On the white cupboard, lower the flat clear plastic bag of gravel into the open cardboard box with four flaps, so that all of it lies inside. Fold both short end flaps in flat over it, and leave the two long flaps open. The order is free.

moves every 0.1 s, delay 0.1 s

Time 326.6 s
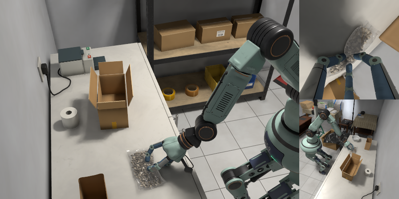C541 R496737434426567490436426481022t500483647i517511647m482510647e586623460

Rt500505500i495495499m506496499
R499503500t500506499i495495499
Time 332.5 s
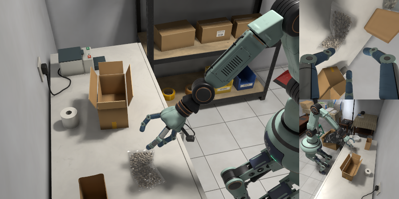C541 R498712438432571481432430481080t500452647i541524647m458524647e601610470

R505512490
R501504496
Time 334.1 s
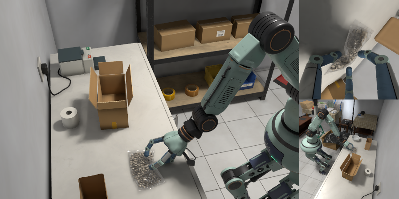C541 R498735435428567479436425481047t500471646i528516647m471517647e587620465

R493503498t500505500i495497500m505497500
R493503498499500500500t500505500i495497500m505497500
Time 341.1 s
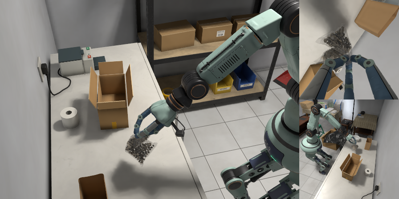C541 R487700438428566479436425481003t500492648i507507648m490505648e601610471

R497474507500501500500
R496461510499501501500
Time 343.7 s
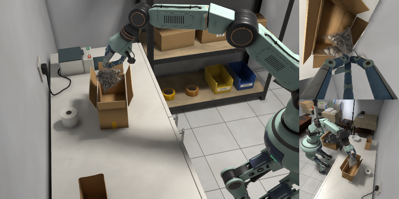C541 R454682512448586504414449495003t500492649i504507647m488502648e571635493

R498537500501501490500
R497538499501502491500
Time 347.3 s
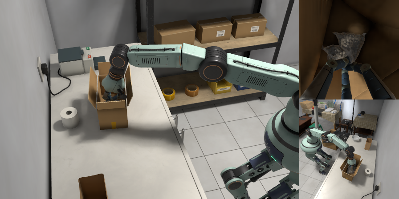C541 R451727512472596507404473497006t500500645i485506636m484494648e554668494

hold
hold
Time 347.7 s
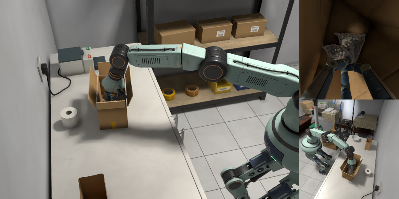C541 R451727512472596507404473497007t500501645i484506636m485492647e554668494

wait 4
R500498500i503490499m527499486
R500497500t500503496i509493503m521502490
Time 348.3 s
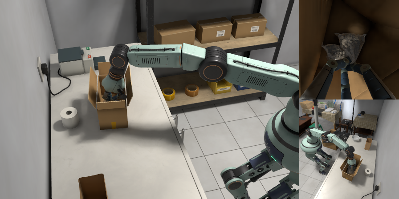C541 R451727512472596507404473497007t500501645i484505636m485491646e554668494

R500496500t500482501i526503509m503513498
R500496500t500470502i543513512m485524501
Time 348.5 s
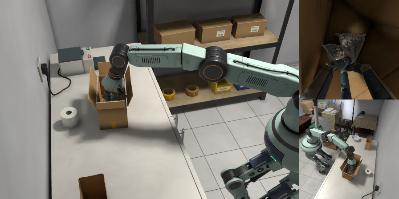C541 R451726512472596507404473497007t500500644i484505635m486490645e554668494

R500494500t500466503i547514512m480528502
R500490500500500501500t500471501i539513505m481522501
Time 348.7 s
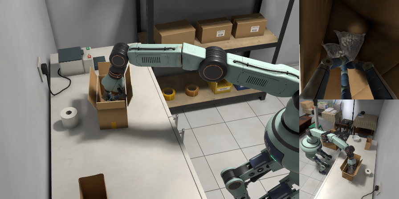C541 R451725512472596507404473497009t500486646i500508641m484500645e554668494

R501482501500500502500t500484499i518506500m490511500
R502473501501501502500t500491499i506502500m497504500
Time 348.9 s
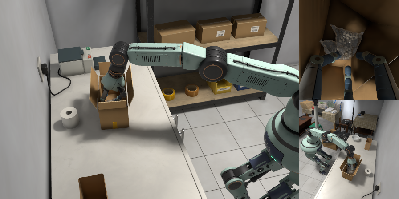C541 R451722512472596507404472497056t500464647i531516647m468518647e555665494

R502461500502502503500t500495499i501504500
R503453499504504504500t500498500i498502500m501499500
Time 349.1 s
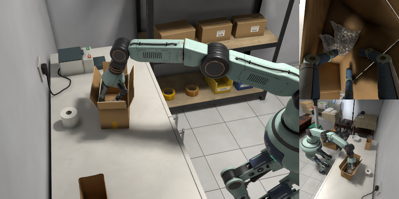C541 R452716512470595509405470498062t500459646i534517646m467519646e557661494

R505448498508507504500t500507499i491496498m508495498
R505447494510511504500t500515498i484491496m515491496
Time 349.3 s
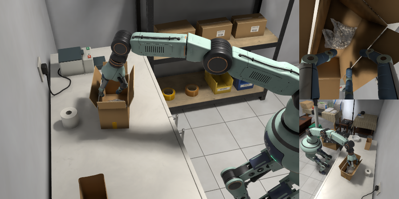C541 R452705512467593513406467500063t500458646i533519646m467519647e559655491

R505454479511513504500t500501501i499500500m501499500
R506465464512513503500t500498502i507504502m494504502
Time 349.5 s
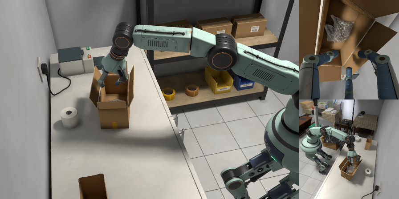C541 R453693510466591523407463506043t500467645i523513644m476514644e560650486

R507479451513513503500
R507492445514513504500
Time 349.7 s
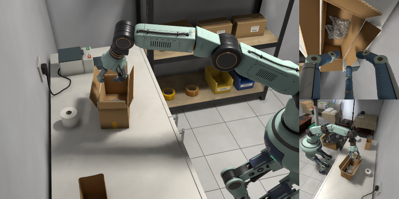C541 R455688504466589532408461510051t500463646i527516645m472516646e561649483

R507502444514513504500i502501500m498501500
R508508447513512504500
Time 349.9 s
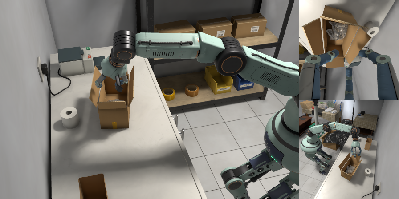C541 R457685490467582547412456516059t500462647i533519647m468519647e562650469

R507511459513510505500
R505509473512509506500
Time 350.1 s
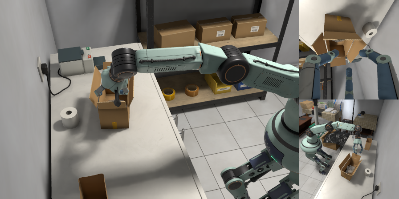C541 R458687482469578555414453519060t500462647i533519647m467519647e562652465

R503505487508506505500
R501502496503502502500
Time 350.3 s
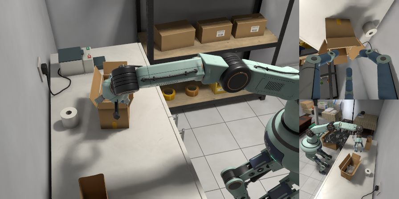C541 R460688476470571564418447520060t500462647i533519646m467519647e562655459

hold
hold
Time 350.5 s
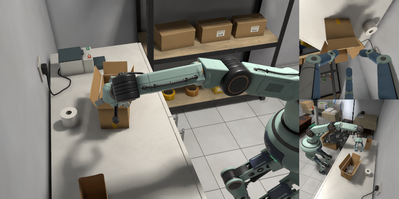C541 R460689475469568566419445520060t500462647i533519646m467519647e562655458

R499511502499502500500
R498522504499504500500
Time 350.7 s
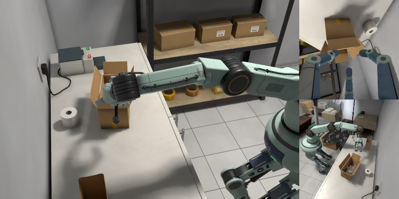C541 R460689475470569566419445520060t500462647i533519646m467519647e561656458

R498524509499504499500
R498519515500504499500
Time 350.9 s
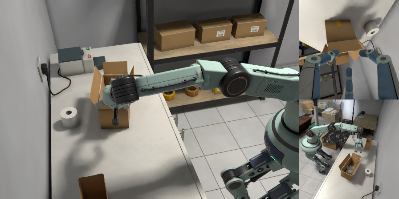C541 R459695476472569566420445523060t500462647i533519646m467519647e560659458

R499509520
R499500522500502499500
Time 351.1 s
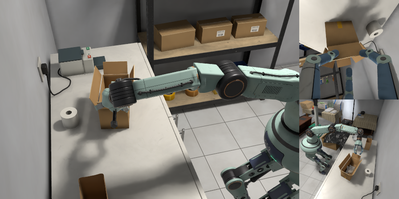C541 R459698480474569567420446526060t500462647i533519646m467519647e559660460

R500496522
R499497523501501499500
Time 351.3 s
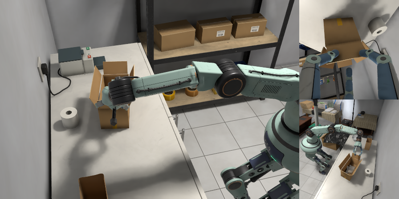C541 R459698484476570567420446527060t500462647i533519646m467519647e559660463

R499500522501501498500
R499505521501501498500
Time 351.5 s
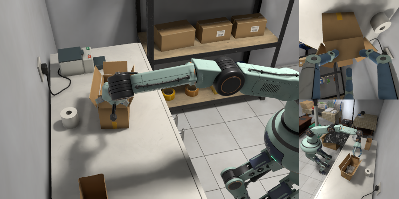C541 R459697489477569568420447527060t500462647i533519646m467519647e558660465

R499511518501501498500
R500514515501501498500
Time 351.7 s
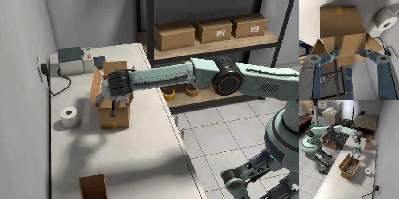C541 R458699494478569569419448527060t500462647i533519646m467519647e557661466

R500517512501501498500
R500516508
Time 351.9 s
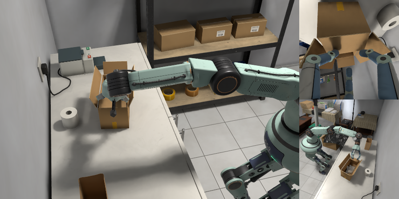C541 R458702497480569569418449527060t500462647i533519646m467519647e557663468

R500510504500500499500
R499503502498499499500t500497500
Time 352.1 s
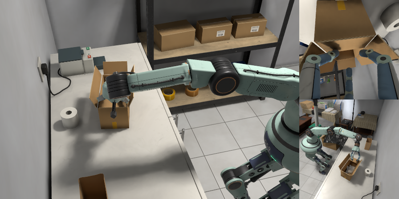C541 R459704498481569570418449527058t500465646i533519646m467519647e556663468

R498491505497498501500
R499478510495497503500t500495501
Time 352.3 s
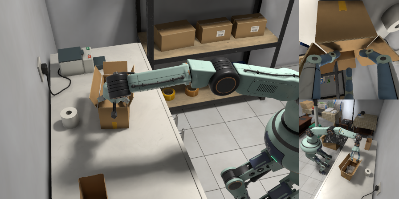C541 R459704498481571568417451528058t500465646i533519646m467519647e557661469

R500471521493498505500
R499475532492498505500t500500501
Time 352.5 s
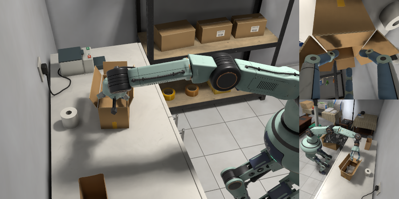C541 R458699501477573565418450528060t500461647i533519646m467519647e559654472

R497484543491498504500t500501500
R497490550491498504500
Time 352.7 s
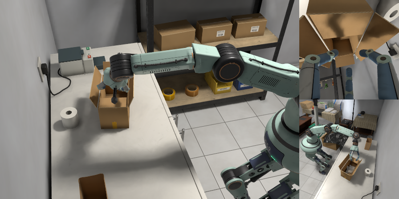C541 R458694509474576560420448530060t500461647i533519646m467519647e561650478

R497495551491499505500
R497499549492499505500
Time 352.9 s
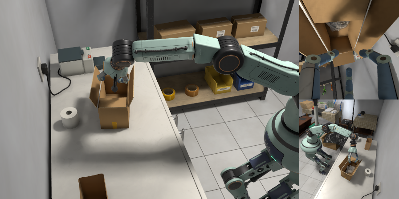C541 R457692520471579554421448533060t500462647i533519646m467519647e562648484

R498503546493498504500
R499507541494498502500
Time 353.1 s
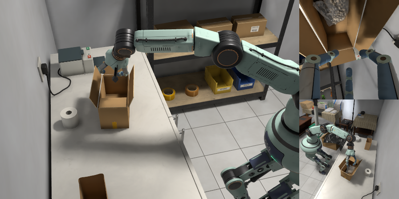C541 R456693530468581549422448535060t500462647i533519646m467519647e562648490

R500509533495498501500
R500509524496497501500
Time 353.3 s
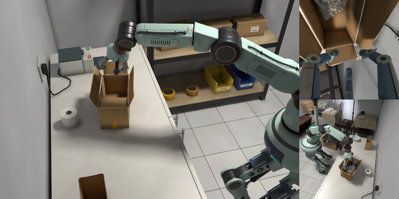C541 R456694537467582546422448536060t500462647i533519646m467519647e562648493

R500505513
hold
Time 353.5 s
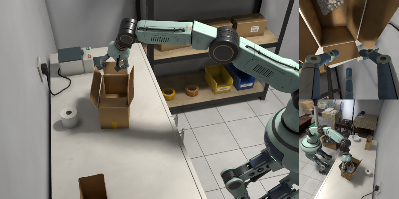C541 R456696542465583543422449536060t500462647i533519646m467519647e562649497

R500501500
hold
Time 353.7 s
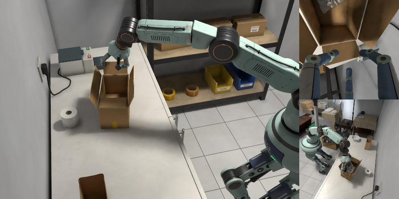C541 R456696543465583542422449536060t500462647i533519646m467519647e562650497

hold
R500510498
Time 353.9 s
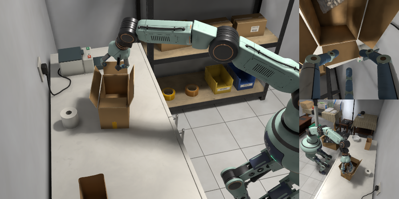C541 R456697543465583542422449536060t500462647i533519646m467519647e562649497

R500521495499501499500
R500522490
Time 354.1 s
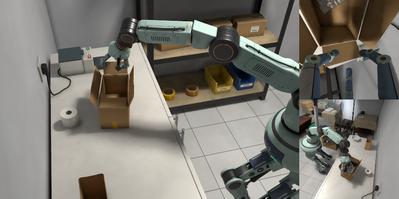C541 R456700543465584542422449536060t500462647i533519646m467519647e562650497

R500516486499500499500
R500506483
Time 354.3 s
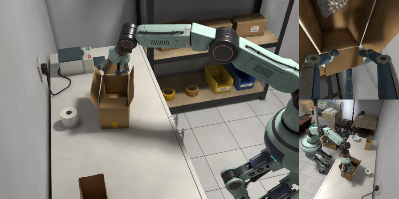C541 R456704540466584542422450537060t500462647i533519646m467519647e562649496

R500499481498500499500
R500497479497500498500
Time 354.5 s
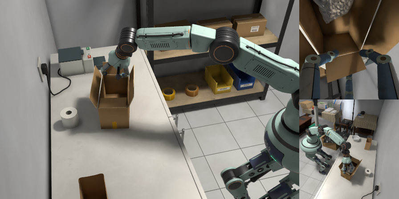C541 R456705537466584541421450537060t500462647i533519646m467519647e562649495

R500498479497500498500
R500502479496500497500
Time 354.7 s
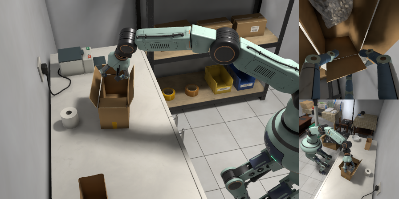C541 R456704533467586540421452538060t500462647i533519646m467519647e562649493

R500506480495500496500
R500511483495500496500
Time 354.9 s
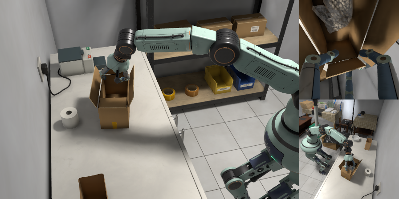C541 R456705527470588537419456539060t500462647i533519646m467519647e560651491

R501513486496500497500
R500515489496500497500
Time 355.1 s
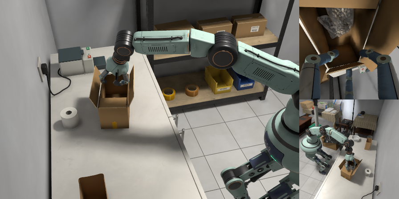C541 R456708524472590534418459541060t500462647i533519646m467519647e559653491

R500515492497500497500
R500511497498500498500
